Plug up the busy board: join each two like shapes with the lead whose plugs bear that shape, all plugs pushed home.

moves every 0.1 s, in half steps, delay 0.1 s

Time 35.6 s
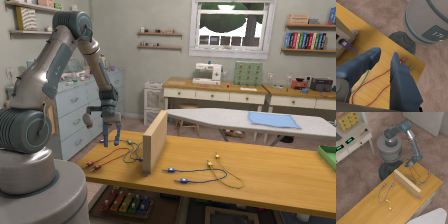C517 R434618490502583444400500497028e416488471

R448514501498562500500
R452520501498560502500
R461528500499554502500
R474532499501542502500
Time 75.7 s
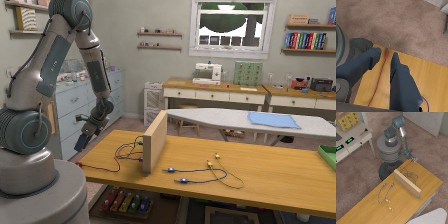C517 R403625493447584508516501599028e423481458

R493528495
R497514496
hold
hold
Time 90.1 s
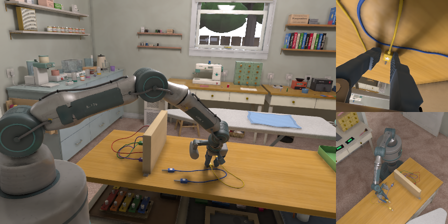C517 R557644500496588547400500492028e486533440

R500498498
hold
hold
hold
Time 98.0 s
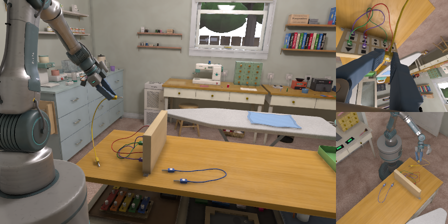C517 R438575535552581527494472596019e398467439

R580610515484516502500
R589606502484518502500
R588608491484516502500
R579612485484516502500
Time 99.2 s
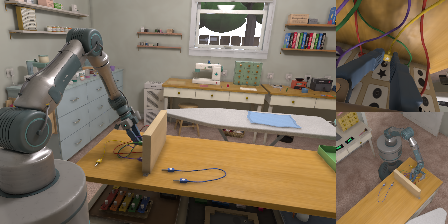C517 R472634532549587491518500598019e421503482

hold
R500498498
hold
hold
R504498497
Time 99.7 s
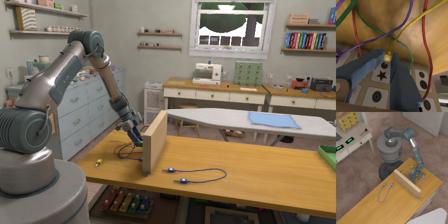C517 R472635532549587491518500598019e421503482

R509500494500502500500
R513498493
R513498493
R513496495
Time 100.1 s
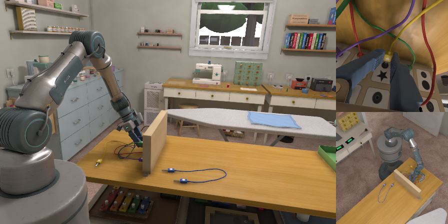C517 R475635532549587491519500598019e423503482

R513496495
R517496495
R521498494
R527498493
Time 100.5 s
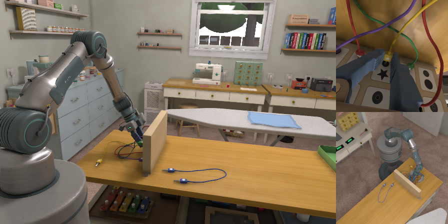C517 R478635531549587491519500598019e425504482

R527498493
R527498493500498498500
R523498493
R521498494
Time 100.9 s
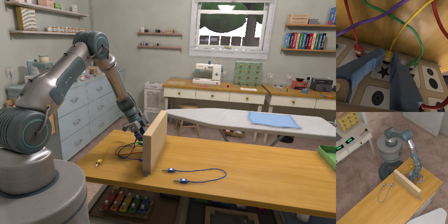C517 R482635530549587491519500598019e427504481

R517498495
hold
hold
R507498497
R502498498500500498500
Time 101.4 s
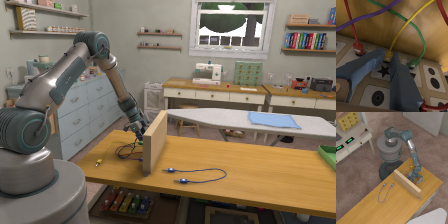C517 R483635530549587491519500598019e428504481

R498498498
R494498499
hold
hold
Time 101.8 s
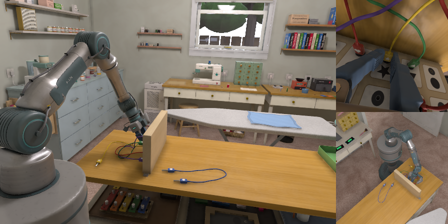C517 R483635530549587491519500598019e427504481

R496496499500500500510
R496496499500500500509
hold
hold
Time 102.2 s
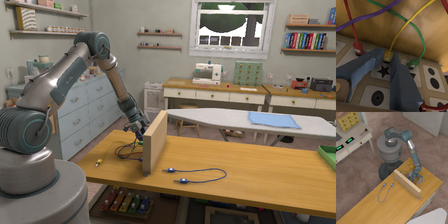C517 R482635530549586490518500598030e427504481

R498496498
R496492501
R487482505
R476466504
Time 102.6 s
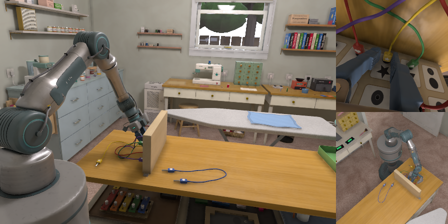C517 R482634531549587490519500598029e426504481

R466444502500500502500
R461420497501500508500
R462398493501498516500
R470380483500498522500
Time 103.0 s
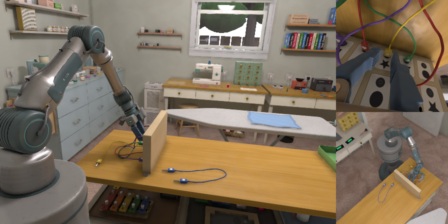C517 R475622532546588491518500598029e421493474

R487372474499496529500
R503372461499496533500
R528382447500496538500
R549398434500494542500
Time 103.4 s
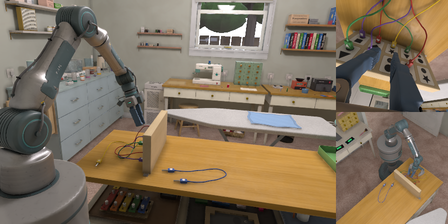C517 R473598526529595492515503599029e422480458

R568422424502494546500
R581446418502494546500
R589468412503494548500
R592488413503492548500
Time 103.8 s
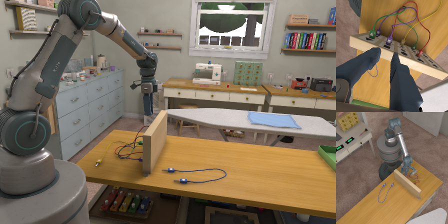C517 R487584511498600494509506599029e435480448

R593510414504492550500
R588530417506492554500
R572560430507492552500
R550594448506494544500
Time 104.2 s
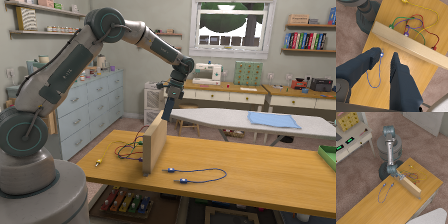C517 R506587495463593498502503600029e459495446

R525620469503496532500
R510630484502498522500
R502624490502498514500
R502610494
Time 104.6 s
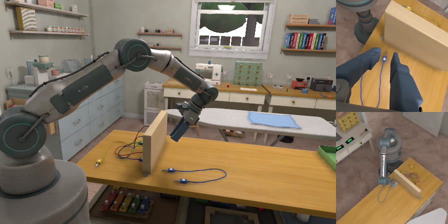C517 R511611489444583499499500600029e474516448

R500588496
R500562498
R498538496
R500520498
